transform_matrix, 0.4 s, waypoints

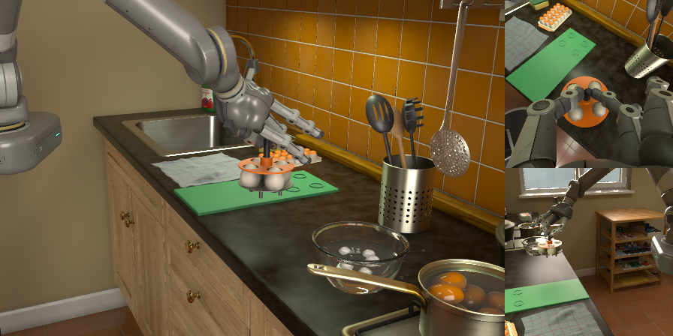R 659 -94 209, 41 58 -71, 85 -53 6, 8, tips 0 -19 175, 30 107 171, 0 12 178, -30 96 176. Base. Camera 584 -1237 514, 4 95 -30, 100 -4 1
matrix: 0.335 0.848 0.411 0.659 0.625 -0.527 0.576 -0.094 0.705 0.063 -0.706 0.209; gripper: 0.008; thumb: 0.000 -0.019 0.175; index: 0.030 0.107 0.171; middle: 0.000 0.012 0.178; ring: -0.030 0.096 0.176
base: 0.000 0.000 0.000

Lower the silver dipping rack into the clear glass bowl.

matrix: 0.497 0.663 0.560 0.711 0.508 -0.745 0.431 -0.174 0.703 0.070 -0.708 0.220; gripper: 0.000; thumb: 0.000 -0.007 0.170; middle: 0.000 -0.007 0.169; ring: -0.030 0.094 0.176
